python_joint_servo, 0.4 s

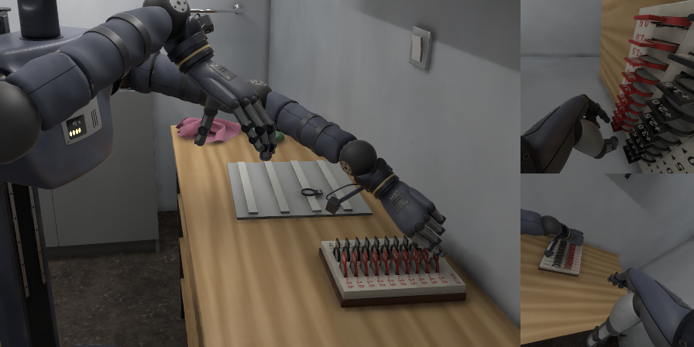R joints 107 40 -76 116 -104 97 -107, 496 -119 314, 0 0 -100, 100 0 0, 96, tips 15 -12 123, 21 106 124, 4 106 125, -13 107 122, -28 104 102. L joints 77 13 -87 45 58 -26 -34, 826 95 81, 68 30 -67, -42 91 -2, 17, tips 15 -25 124, 15 -69 125, 6 -44 70, -10 -41 62, -22 -40 56. Torso joints 638. Base. Camera 803 -914 627, -29 87 -39, 95 32 3
right.servo_j([1.860, 0.702, -1.335, 2.020, -1.815, 1.687, -1.870])
right.gripper.move(0.096)
right.move_thumb(0.015, -0.012, 0.123)
right.move_index(0.021, 0.106, 0.124)
right.move_middle(0.004, 0.106, 0.125)
right.move_ring(-0.013, 0.107, 0.122)
right.move_little(-0.028, 0.104, 0.102)
left.servo_j([1.351, 0.231, -1.510, 0.786, 1.014, -0.447, -0.592])
left.gripper.move(0.017)
left.move_thumb(0.015, -0.025, 0.124)
left.move_index(0.015, -0.069, 0.125)
left.move_middle(0.006, -0.044, 0.070)
left.move_ring(-0.010, -0.041, 0.062)
left.move_little(-0.022, -0.040, 0.056)
torso.move(0.638)
base.move(0.000, 0.000, 0.000)

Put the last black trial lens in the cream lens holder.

right.servo_j([1.859, 0.703, -1.335, 2.020, -1.815, 1.686, -1.871])
left.servo_j([1.397, 0.497, -1.440, 1.110, 1.255, -0.663, -0.669])
left.gripper.move(0.016)
left.move_middle(0.006, -0.044, 0.074)
left.move_ring(-0.010, -0.041, 0.065)
left.move_little(-0.021, -0.040, 0.059)
